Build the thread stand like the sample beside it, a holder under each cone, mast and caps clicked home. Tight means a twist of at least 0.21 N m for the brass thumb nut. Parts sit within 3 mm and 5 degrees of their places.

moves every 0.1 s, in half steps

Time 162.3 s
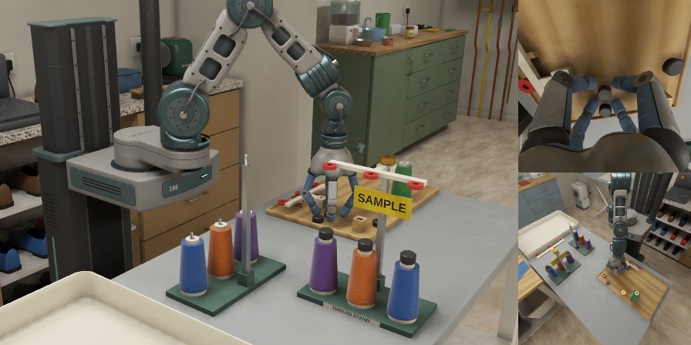C519 R544638589500600500494500400043t500469657i531500658m500531657r469500657e495520586

hold
Rt500505500i495500500m500495500r505500500
hold
Rt500505500i495500500r505500500
Rt500505500i495500500m500495500r505500500
Rt500505500i495500500m500495500r505500500
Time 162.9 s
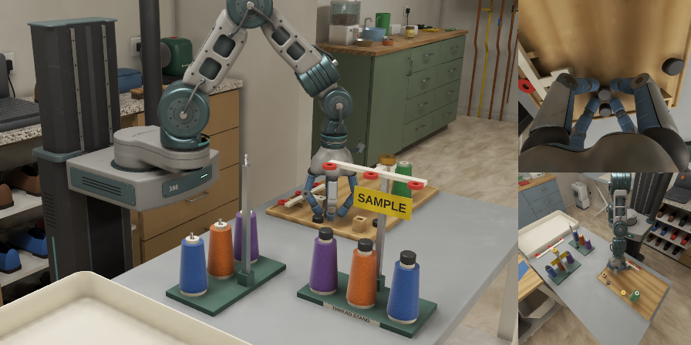C519 R544638589500600500494500400033t500474657i526500658m500526657r474500657e495520586

Rt500505500i495500500m500495500r505500500
Rt500505500i495500500m500495500r505500500
Rt500505500i495500500m500495500r505500500
Rt500502499i496500498m500496498r504500498
Rt500507496i488500494m500488494r512500494
Rt500513493i480500489m500480489r520500489
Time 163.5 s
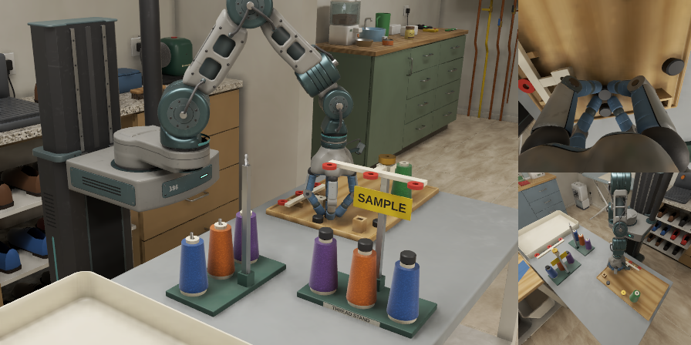C519 R544638589500600500494500400021t500481657i520500657m500521657r480500657e495520586

Rt500514492i478500487m500478487r522500487
Rm500478488r522500488
Ri479500488
hold
hold
R500478500
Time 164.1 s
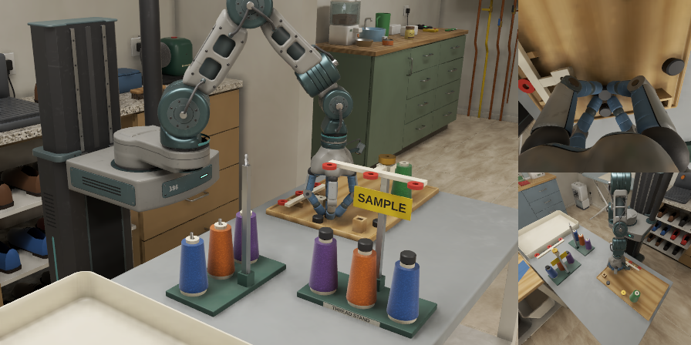C519 R544638589500600500494500400019t500481656i519500657m500520657r480500657e495520586

R499452497
R498426495501500498500
R494412487500500496500
R488406474496498488500
R481408459495498479500
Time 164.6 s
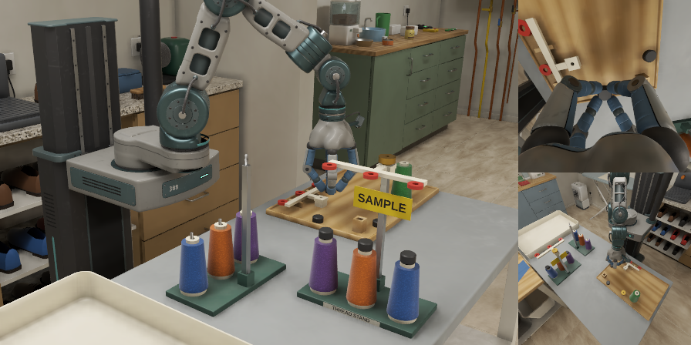C519 R543619587505600499494499400019t500481656i519500657m500520657r480500657e480513584

R473414445493498472500e381478469
R469422433490496469500
R468426431491496467500
R470426431491496467500
R468426431489498466500
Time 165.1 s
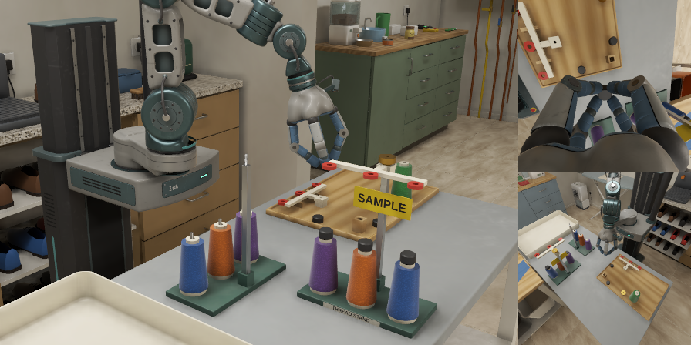C519 R536598570534594492496493400019t500481656i519500657m500520657r480500657e447510577

R467428428488498468500
R467432428489498472500
R466436426489498477500
R465440421487498483500
R464444419485500488500
